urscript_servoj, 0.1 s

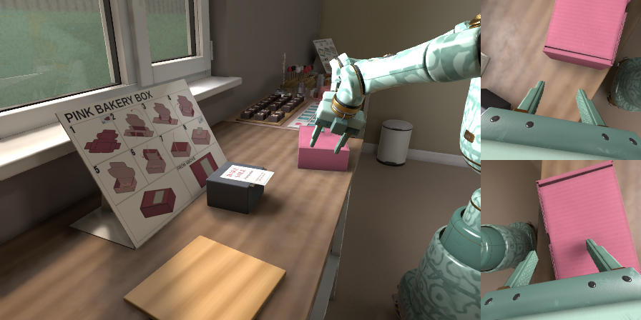R joints 66 30 -66 90 106 -92 -13, 511 -72 88, -1 42 -91, 100 3 0, 88. L joints 98 40 -108 94 103 -55 -19, 561 147 109, 25 -34 -91, -97 -7 -24, 58. Torso joints 317. Base. Camera 617 1012 425, 19 -90 -39, -98 -20 0
servoj([1.1568, 0.5177, -1.1445, 1.5666, 1.8495, -1.6060, -0.2252]) # right
rq_move(52) # right
servoj([1.7156, 0.7035, -1.8932, 1.6477, 1.7986, -0.9540, -0.3374]) # left
rq_move(121) # left
set_torso([0.317])
set_base([0.000, 0.000, 0.0000])

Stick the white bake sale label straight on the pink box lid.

servoj([1.2162, 0.5385, -1.1346, 1.5458, 1.9326, -1.6657, -0.2228]) # right
rq_move(116) # right
servoj([1.7236, 0.8048, -1.9381, 1.7943, 1.2884, -0.8846, -0.0729]) # left
rq_move(138) # left
set_base([0.000, 0.000, 0.0002])
